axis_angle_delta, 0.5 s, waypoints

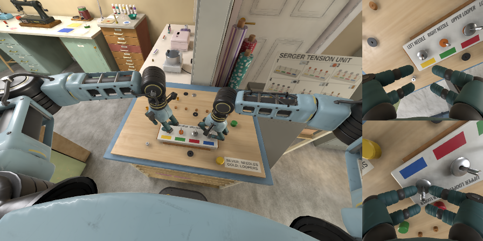R 414 -90 46, -1 0 -100, 50 87 -1, 17, tips 19 -16 109, 19 17 109, -19 12 107, -19 -11 107. L 383 127 117, 0 0 -100, -50 -86 0, 28, tips 19 22 109, 19 -22 109, -19 -22 109, -19 22 109. Base. Head 9 56. Camera 124 11 556, 55 8 -83, 15 -99 0

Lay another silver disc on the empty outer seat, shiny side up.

right position: 0.0 0.0 0.1; gripper: 1.9; thumb: 0.0 -0.2 0.0; index: 0.0 0.2 0.0; middle: 0.0 0.2 0.0; ring: 0.0 -0.2 0.0
left position: 0.0 0.0 0.0; gripper: 2.8; thumb: 0.0 0.0 0.0; index: 0.0 0.0 0.0; middle: 0.0 0.0 0.0; ring: 0.0 0.0 0.1
base: 0.0 0.0 0.0
